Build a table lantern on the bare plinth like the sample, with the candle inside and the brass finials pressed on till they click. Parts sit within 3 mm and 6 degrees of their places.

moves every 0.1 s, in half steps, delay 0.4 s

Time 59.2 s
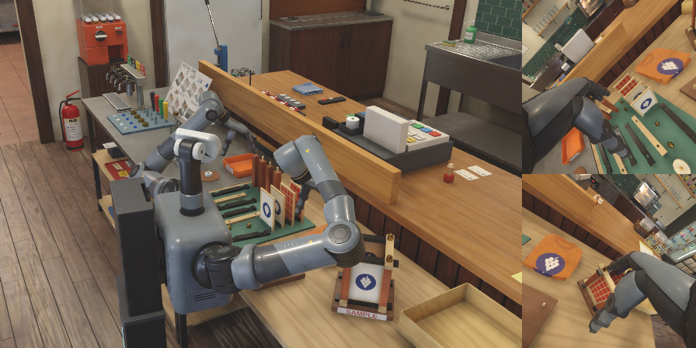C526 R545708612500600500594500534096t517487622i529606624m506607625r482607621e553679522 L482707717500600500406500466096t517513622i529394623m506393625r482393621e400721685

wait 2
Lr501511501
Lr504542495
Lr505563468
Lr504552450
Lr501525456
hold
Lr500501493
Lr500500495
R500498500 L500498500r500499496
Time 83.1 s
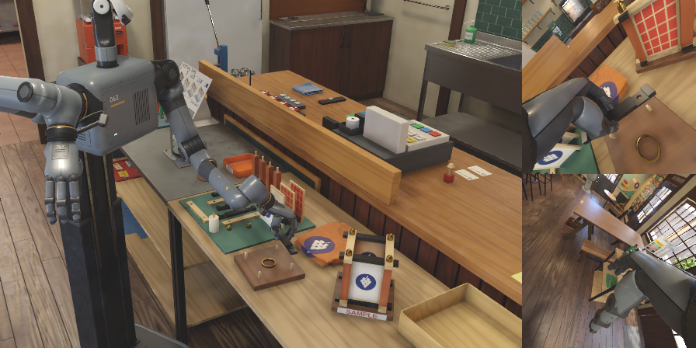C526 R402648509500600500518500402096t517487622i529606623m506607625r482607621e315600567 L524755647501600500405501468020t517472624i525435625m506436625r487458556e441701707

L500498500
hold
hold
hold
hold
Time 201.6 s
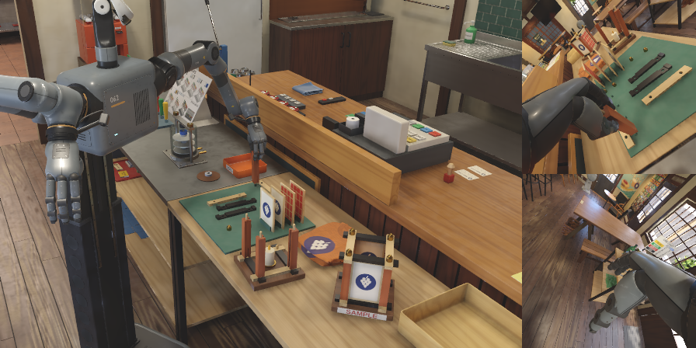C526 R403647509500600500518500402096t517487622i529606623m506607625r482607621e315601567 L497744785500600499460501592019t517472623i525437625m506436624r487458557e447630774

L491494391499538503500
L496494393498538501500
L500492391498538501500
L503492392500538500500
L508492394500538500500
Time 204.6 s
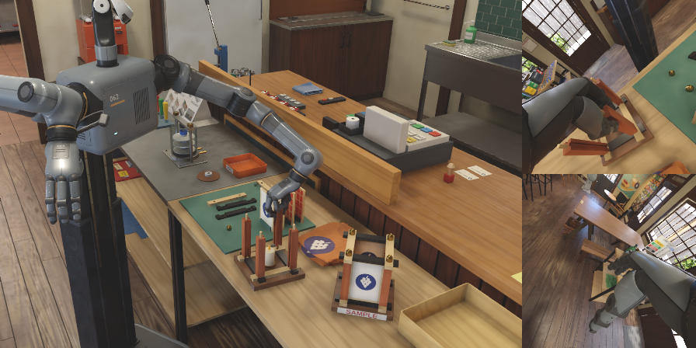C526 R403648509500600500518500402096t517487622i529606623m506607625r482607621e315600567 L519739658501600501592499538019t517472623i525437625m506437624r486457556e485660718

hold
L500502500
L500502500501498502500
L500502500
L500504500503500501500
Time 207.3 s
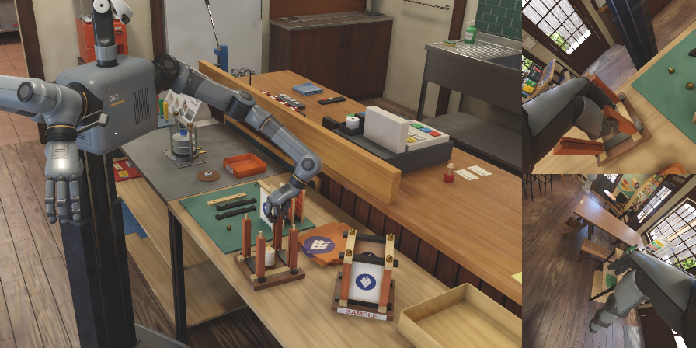C526 R403648509500600500518500402096t517487622i529606623m506607625r482607621e315600567 L519744658500600502592499539019t516472623i525437625m506436624r486457556e484662715

Lt500505500i501493500m500494500r500501502
Lt501505500r500502506
Lt501503500r500503506
Lm500498500r500502507
L500498500r500501505
L500486500r500500504
L500470500
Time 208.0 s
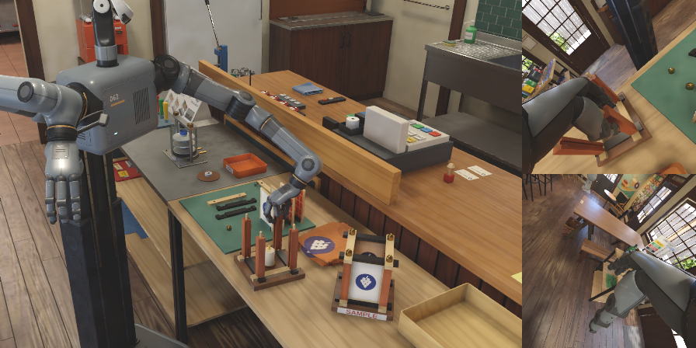C526 R403648509500600500518500402096t517487622i529606623m506607625r482607621e315600567 L519744658500600502592499539032t516478623i526429625m506430624r487458558e484662715

L501446502
L498428505
L494428529500498500500
L488446557
L484476581499496503500
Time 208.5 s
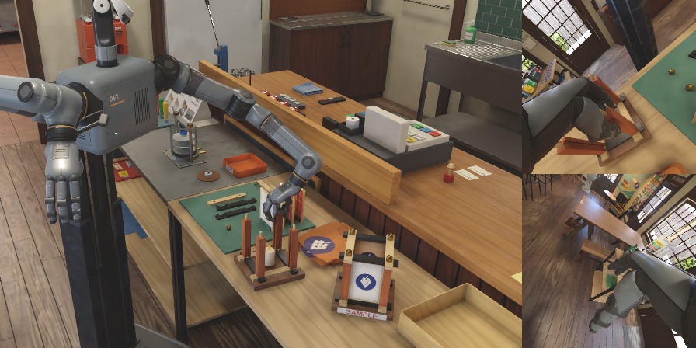C526 R403648509500600500518500402096t517487622i529606623m506607625r482607621e315600567 L519741658500600502592499539035t517479623i526427625m506428624r487460566e485661716

L480502596
L480518601496498502500
L482522600498498501500
L481524598498496501500
L481526594
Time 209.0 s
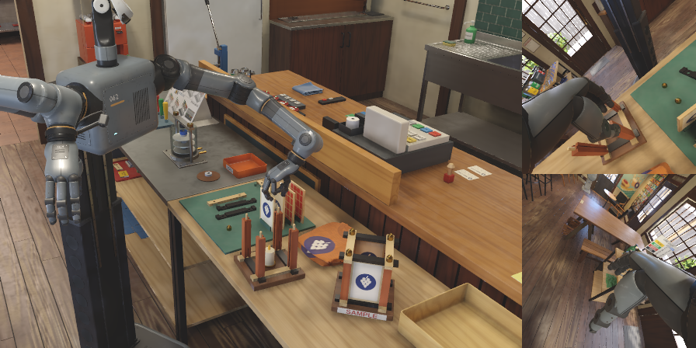C526 R402648508500600500518500402096t517487622i529606623m506607625r482607621e315600567 L517726669500600502591499540035t517479623i526427625m506428624r487460566e483652732

L483534584500498500500
L486542567500498500500
L492542542
L499532516
L501518502
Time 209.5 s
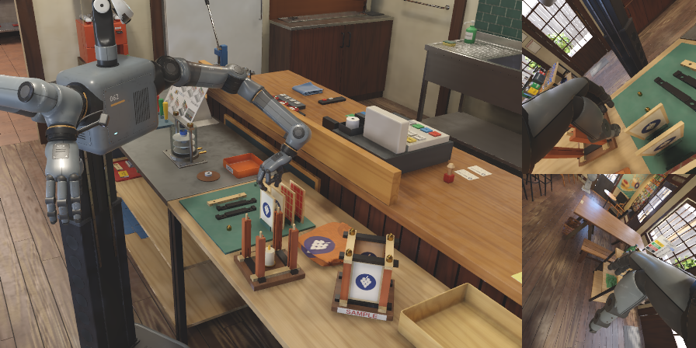C526 R403648509500600500518500402096t517487622i529606623m506607625r482607621e315600567 L512732696500600500590500543035t517479623i526427625m506428624r487460566e474648750

hold
L499500498
hold
hold
hold
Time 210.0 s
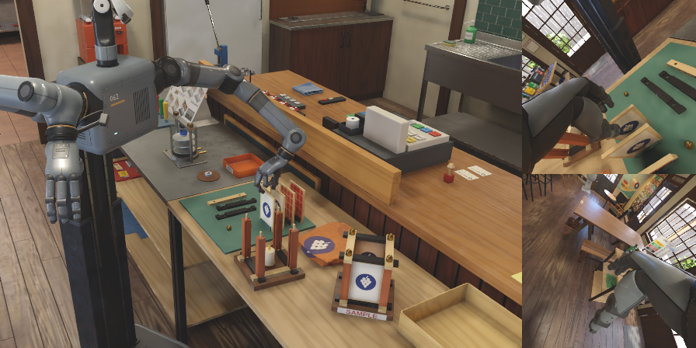C526 R403647509500600500518500402096t517487622i529606623m506607625r482607621e315600567 L510741706500600499590500544035t517479623i526427625m506428624r487460566e472650753

hold
hold
L499508498t500498500i500504500m500502500
L496518497t500495500i499506500m500505500
L497532499
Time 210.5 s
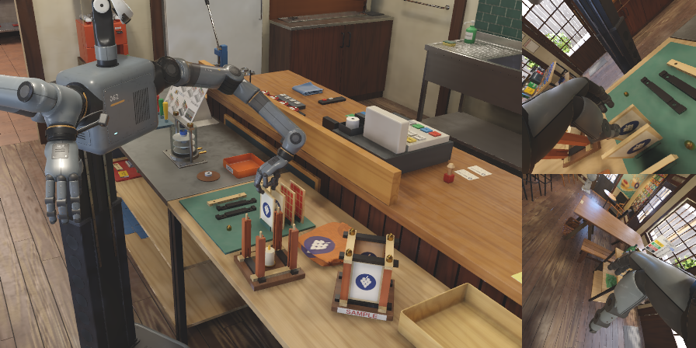C526 R403647509500600500518500402096t517487622i529606623m506607625r482607621e315600567 L510741706500600500590500544035t517479623i526427625m506428624r487460566e472650753

L500540500t500496500i500505500m500505500
L500534500t500496500
L500524500t500499500m500501500
L500512500499500498500t500493499i500504499m500503499r500500499
Lt499500500i500501500m500501500r500500501
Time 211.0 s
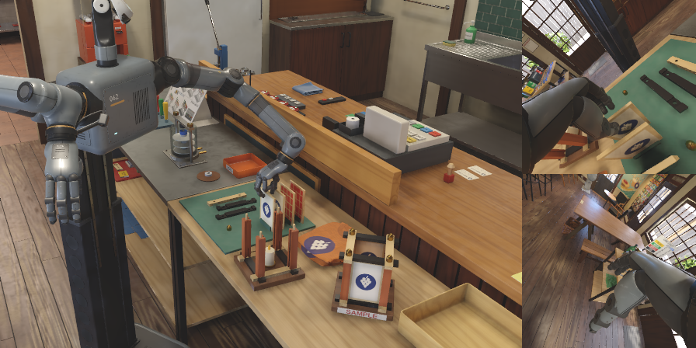C526 R402648509500600500518500402096t517487622i529606623m506607625r482607621e315600567 L510746705500600500590500544025t517475623i525433625m506433624r487460566e472652751

Lt500494499i500503499m500503499r500500499
Lt500501500i500498500m500499500r500500501
Lt500499500i500502500m500501500
Lt500498501i500503501m500503501
hold
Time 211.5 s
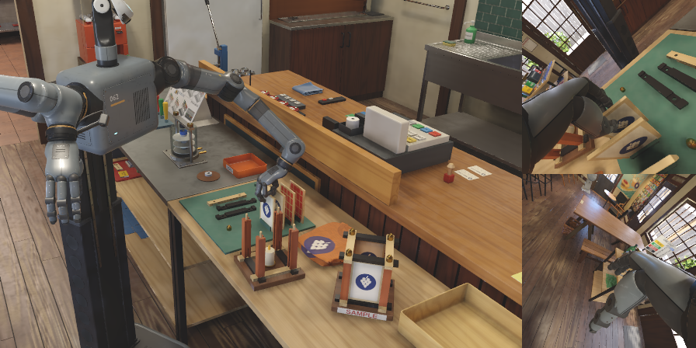C526 R403648509500600500518500402096t517487622i529606623m506607625r482607621e315600567 L510751705500600499590500544017t517470623i525437625m506436624r487460566e472656749

Lt500496501i499505500m500504501
Lt500495500i499507499m500505500
Lt500495500i499507500m500505500
Lt500494500i499506500m500506500
Lt500499500i500500499m500505500
Lt500494498i500505498m500502499
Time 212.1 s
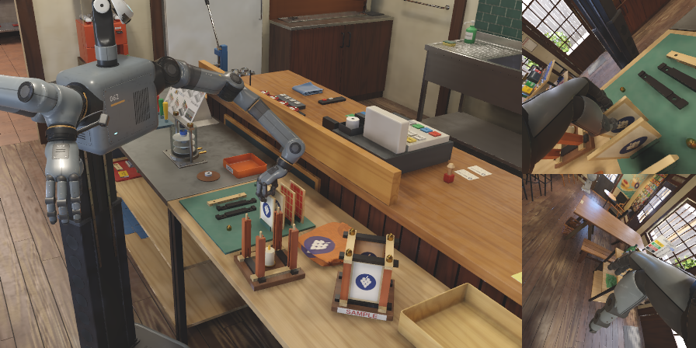C526 R403648509500600500518500402096t517487622i529606623m506607625r482607621e315600567 L510751705500600499590500544010t517467624i525441625m506440625r487460567e472656749

Lt501486495i499509497m500504497r500500497
Lt503478491i499512496m500507495
Lt503477491i499513495m500508495r500500497
Li499514494m500509495r500500497
Lr500500497
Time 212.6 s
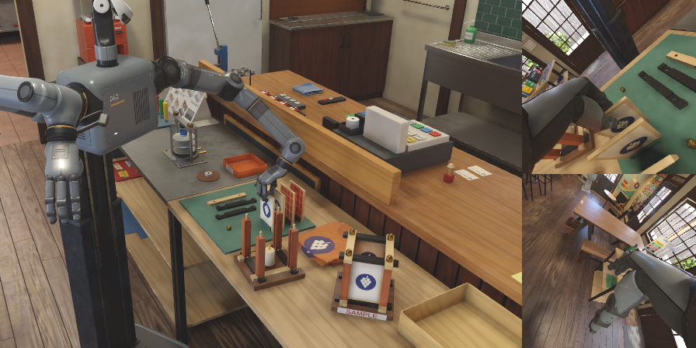C526 R403648509500600500518500402096t517487622i529606623m506607625r482607621e315600567 L510750705500600499590500544003t517465625i524445625m506446625r487460567e472656749

Lm500508496r500500497
hold
Lr500500497
hold
hold
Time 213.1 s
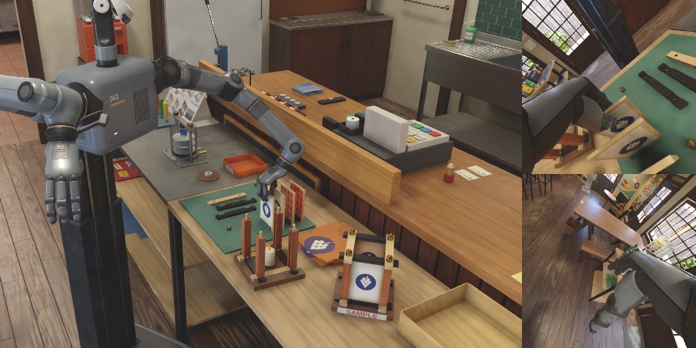C526 R403648509500600500518500402096t517487622i529606623m506607625r482607621e315600567 L510750705500600499590500544000t517463624i524446625m506446624r487460562e472656749

L500486500r500499498
L499466498
L499440494
L497420488r500499499
L494412470
L491410449501502502500
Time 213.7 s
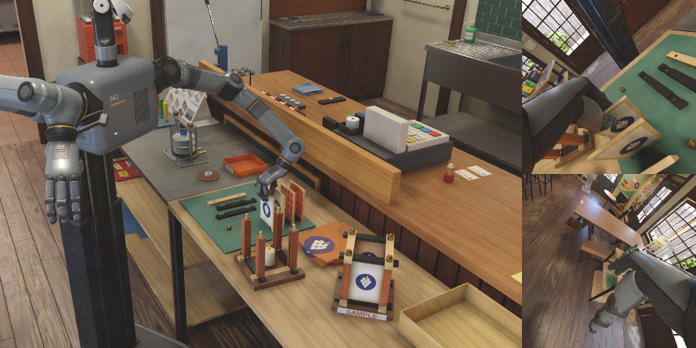C526 R403648509500600500518500402096t517487622i529606623m506607625r482607621e315600567 L510749705500600499590500544000t517463624i524446625m506446624r487459558e472655750

L490416434
L489424427499502503500
L486430422499504503500
L486434418
L486438413500504500500
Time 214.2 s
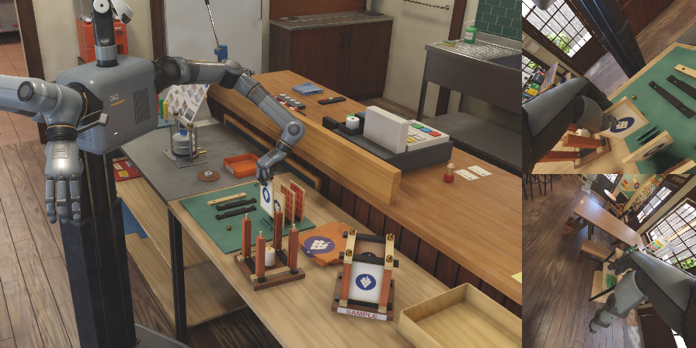C526 R402647509500600500518500402096t517487622i529606623m506607625r482607621e315600567 L509729699501600500590500543000t516463624i524446625m506446624r487458557e472644754

L486442411
L486444411498504501500
L485444410
L485448410499504503500
L486452407
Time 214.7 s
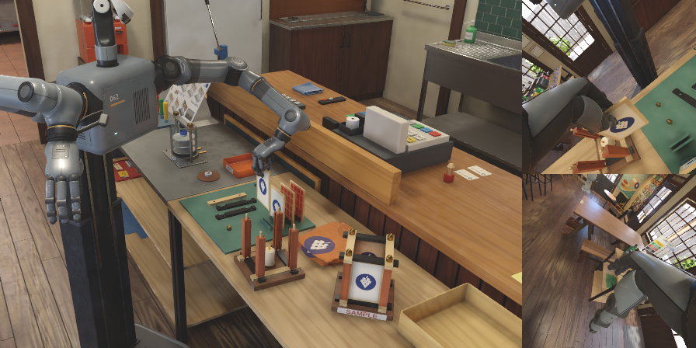C526 R403647509500600500518500402096t517487622i529606623m506607625r482607621e315600567 L505709677500600500591500540000t516463624i524446625m506446624r487458556e477641749

L486460402500504500500
L484474403
L486506416500502500500
L489536436498502501500
L494544465
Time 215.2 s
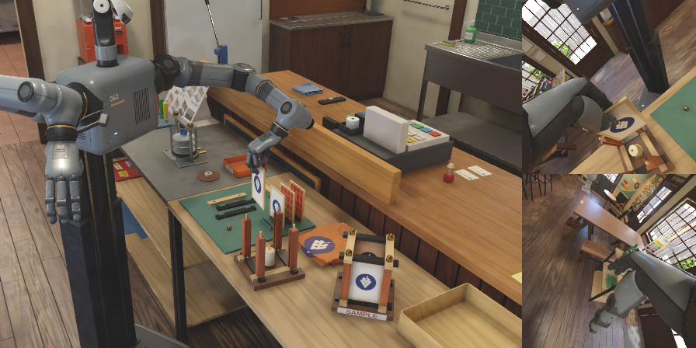C526 R403648509500600500518500402096t517487622i529606623m506607625r482607621e315600567 L501694652499600499593502537000t516463624i524446625m506446624r487458556e485643734

L497536490
L501520502499500498500
hold
hold
hold
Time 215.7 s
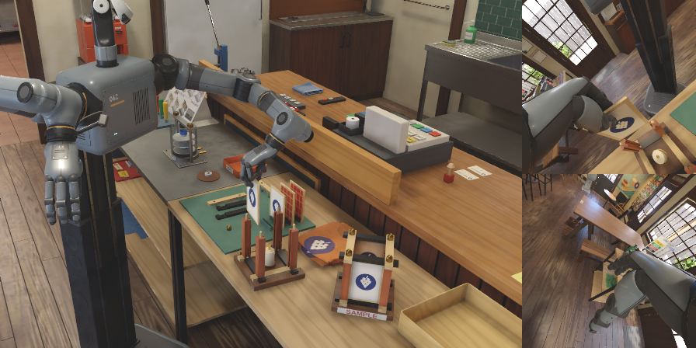C526 R402648508500600500518500402096t517487622i529606623m506607625r482607621e315600567 L497697632498600500594502535000t516463624i524446625m506446624r487458556e489647717

Lt504477491r500499500
hold
hold
hold
hold
